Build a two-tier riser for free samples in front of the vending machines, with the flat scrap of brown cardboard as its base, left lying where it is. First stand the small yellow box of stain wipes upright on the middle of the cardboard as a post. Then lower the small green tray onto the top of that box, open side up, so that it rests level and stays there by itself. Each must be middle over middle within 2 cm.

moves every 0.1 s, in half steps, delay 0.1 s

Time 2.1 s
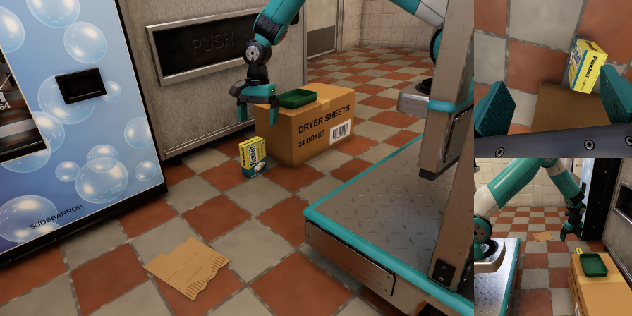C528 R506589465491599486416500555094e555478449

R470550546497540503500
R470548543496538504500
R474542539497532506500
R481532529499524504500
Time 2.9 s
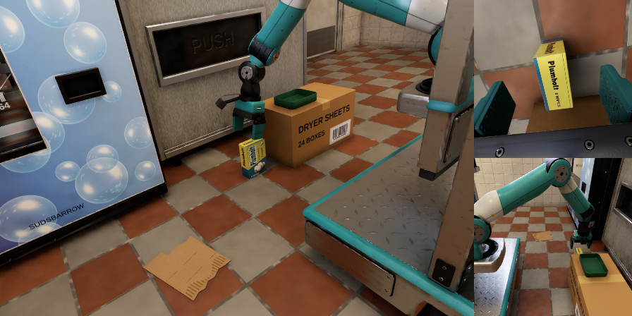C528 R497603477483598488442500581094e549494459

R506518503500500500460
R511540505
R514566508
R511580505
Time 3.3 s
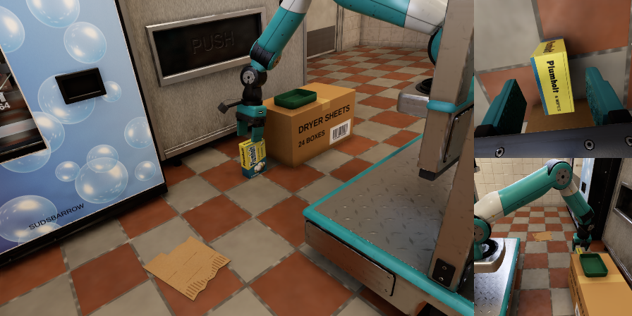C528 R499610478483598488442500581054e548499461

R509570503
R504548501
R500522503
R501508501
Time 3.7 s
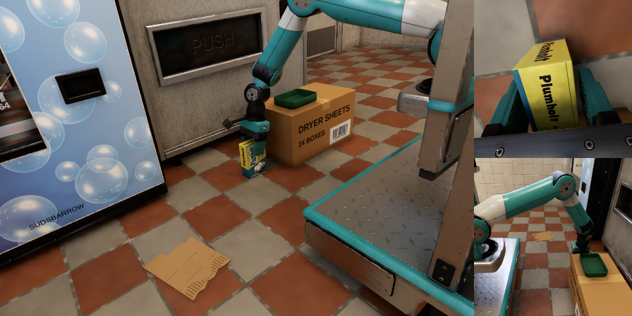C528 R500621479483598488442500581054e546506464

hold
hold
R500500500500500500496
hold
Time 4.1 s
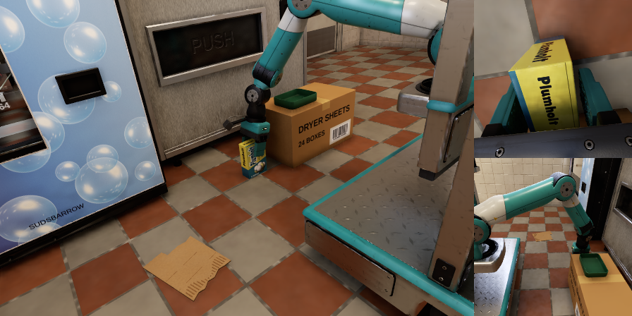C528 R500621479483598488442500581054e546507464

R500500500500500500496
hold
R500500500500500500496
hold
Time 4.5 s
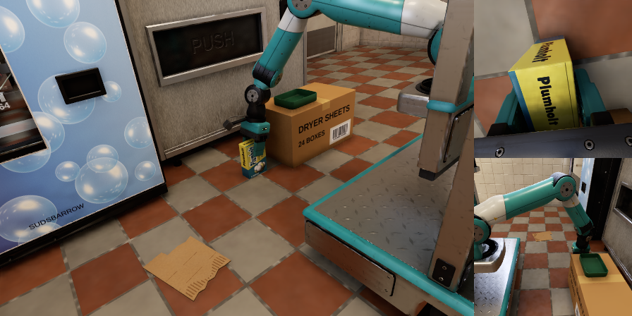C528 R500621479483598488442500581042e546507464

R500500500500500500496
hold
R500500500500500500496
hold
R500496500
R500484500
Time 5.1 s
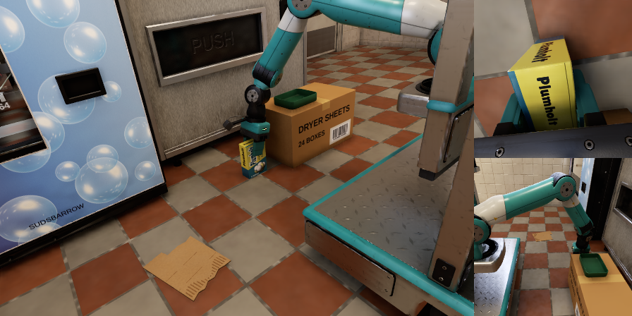C528 R500621479483598488442500581038e546507464

R497466497500500500496
R493440487500500500505
R485424472
R473434441500496500500
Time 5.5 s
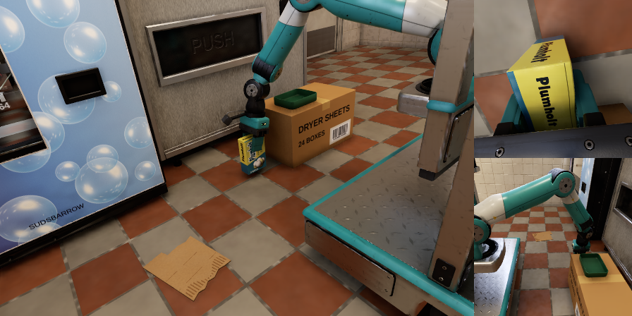C528 R500615478483598488442500581038e547502462

R461460416
R452480399499494499500
R450490396500494500500
R450496396500494500500
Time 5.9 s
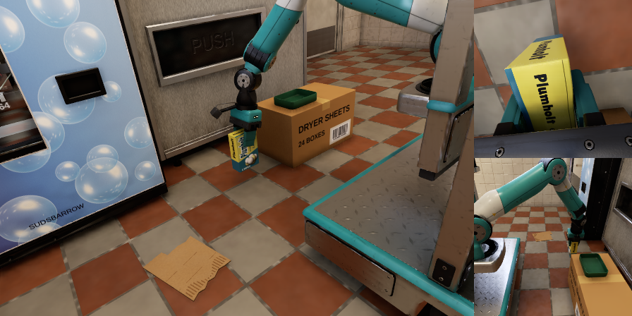C528 R491605460484598487439500579038e543494447

R451496398500494500500
R451498398
R451498395500496500500
R451496398500494500500
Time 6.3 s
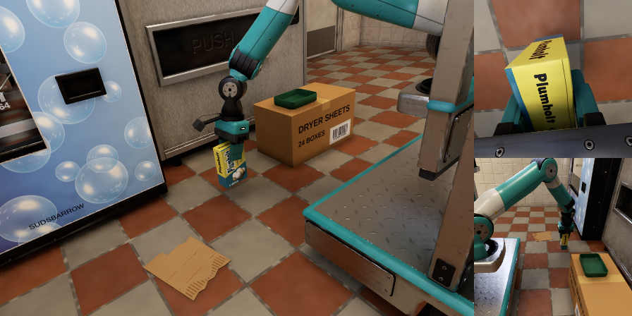C528 R482604441484598487437500577038e538495437

R450496396499494501500
R451498398499494501500
R451498398500494500500
R452496399500494500500
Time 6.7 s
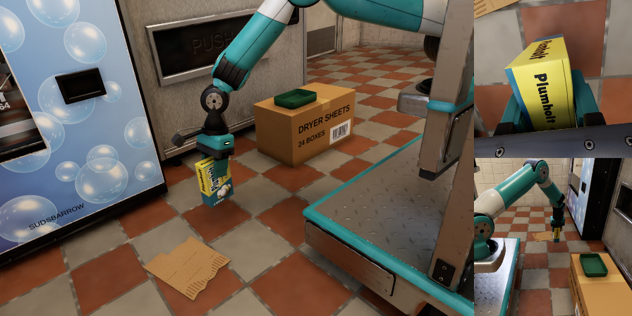C528 R472604419485598486434500575038e534499424

R451498398
R451502401499496501500
R451508398499494501500
R457522406500494500500
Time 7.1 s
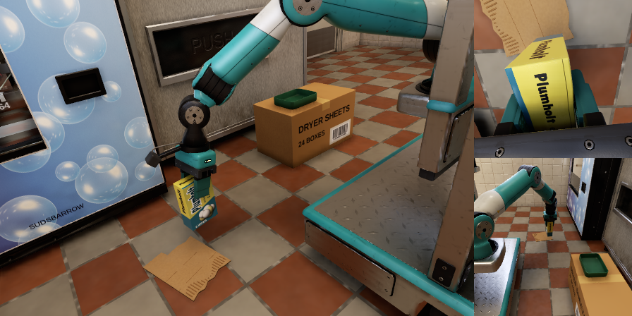C528 R462603398485598486431500572038e531507411

R460534417500496500500
R475542445
R488540478
R496526496
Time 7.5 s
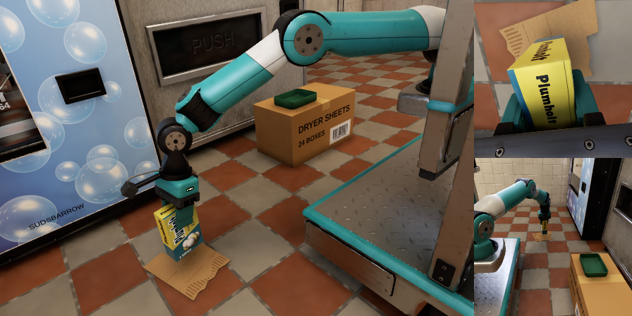C528 R454610381486598485429500570038e528523402

R499510501
hold
hold
R500510500
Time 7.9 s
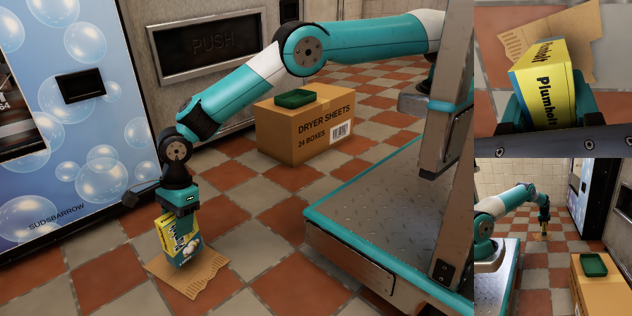C528 R454613381486598485429500570038e527527402

R500522500
R500528500
R500524500
R500522500
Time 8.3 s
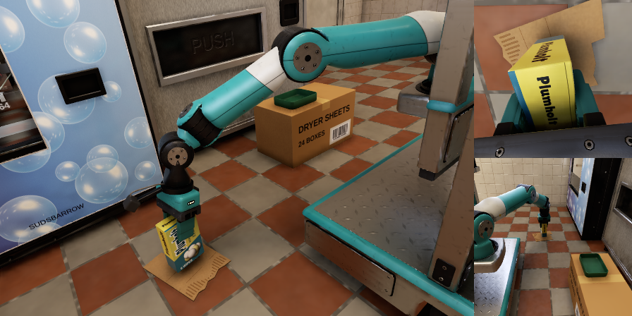C528 R454617380486598485429500570038e527530402

R500514500
R500508500
hold
hold
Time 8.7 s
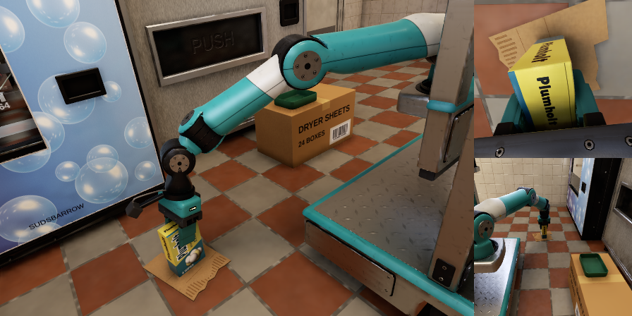C528 R454620381486598485429500570038e527533402

R500500500500500500526
hold
hold
hold
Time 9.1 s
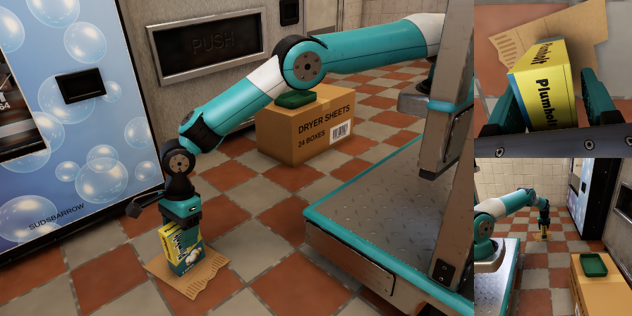C528 R454620381486598485429500570064e527533402

R500496500
R501482501
R504460504
R506432508
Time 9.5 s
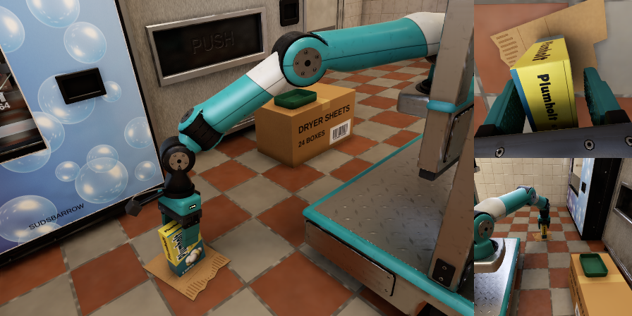C528 R454618381486598485429500570064e527531402

R513410515
R531412538501500499500
R548430560503502497500
R560446576503504497500
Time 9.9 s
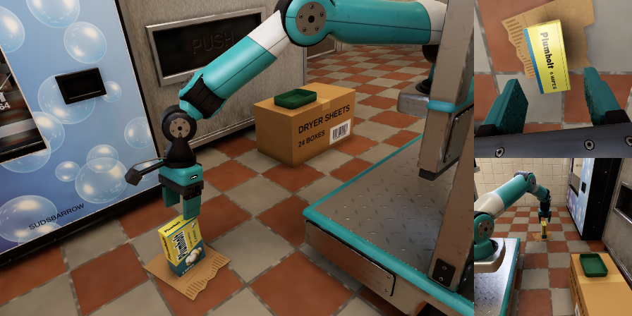C528 R458601386486598486429500570064e529513404

R566460585503504497500
R567470589504504496500
R569474590504504496500
R570476589504504496500
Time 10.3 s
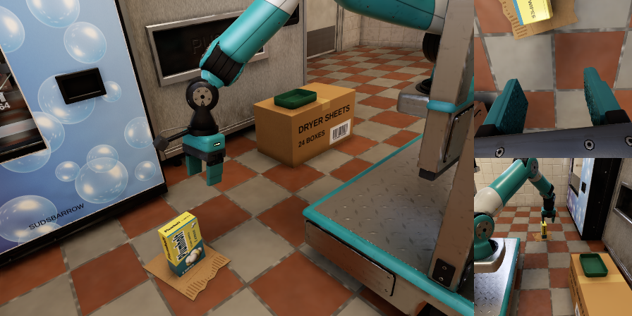C528 R472593404487598488431500572064e536494413

R568476588503504494500
R567476589503504494500
R569476590504504496500
R568476588504504496500
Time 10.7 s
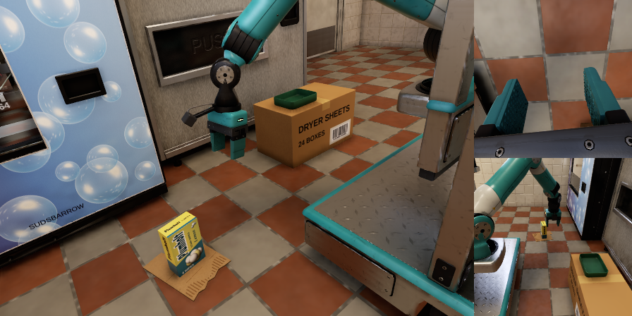C528 R486588422490599490433500574064e543483422

R569474590504504496500
R567476586504504496500
R569476590504504496500
R567476589503504494500
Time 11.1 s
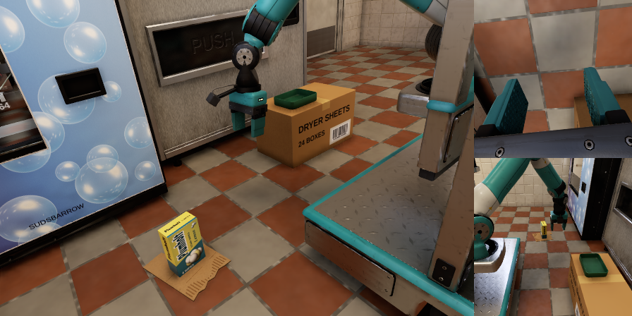C528 R500583440492599493435500576064e552474431

R567476589503504494500
R570478589504504496500
R568482588504504496500
R567484586
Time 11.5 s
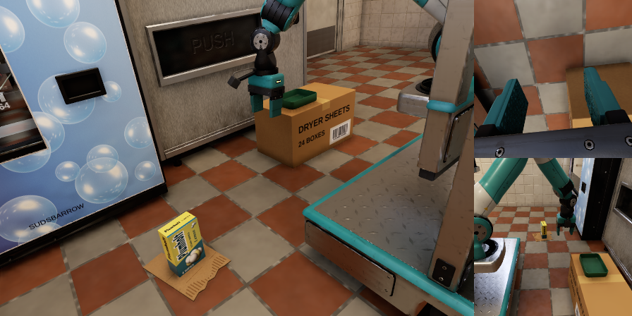C528 R515578459495600496438500578064e561468440

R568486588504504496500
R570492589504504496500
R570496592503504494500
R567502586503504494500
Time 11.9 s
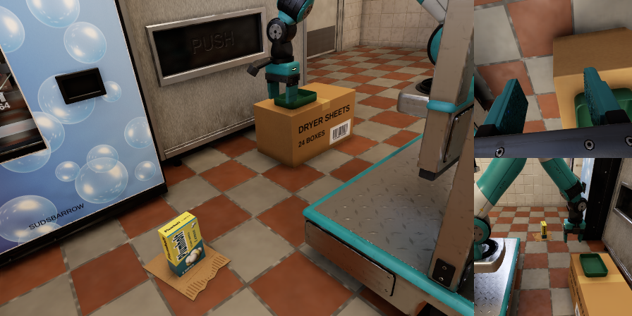C528 R529576478497600498439500580064e570466448

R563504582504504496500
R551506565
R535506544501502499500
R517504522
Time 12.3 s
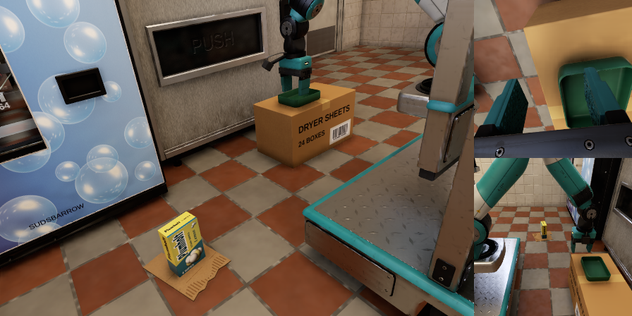C528 R541577493499600500441500581064e575467456

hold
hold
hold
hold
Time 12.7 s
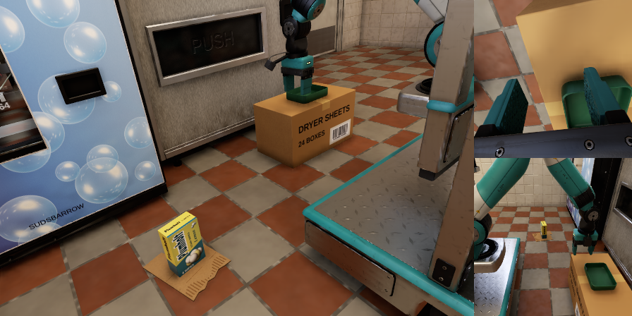C528 R542577495500600500442500581064e576467458

hold
R510502510500500500463
R526506522
R546512536
